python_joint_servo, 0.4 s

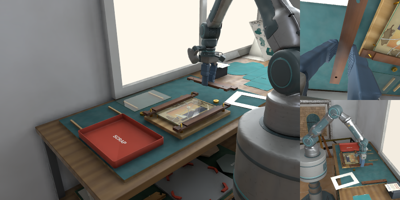R joints 12 38 103 7 42 -30, 561 -90 96, -3 9 -100, -22 97 10, 29. Torso joints 227. Base. Camera -416 672 557, 83 -39 -40, -45 -89 -6
arm.servo_j([0.207, 0.656, 1.804, 0.127, 0.729, -0.525])
arm.gripper.move(0.029)
torso.move(0.227)
base.move(0.000, 0.000, 0.000)

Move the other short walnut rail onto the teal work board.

arm.servo_j([0.288, 0.861, 1.386, 0.095, 0.940, -0.559])
arm.gripper.move(0.023)
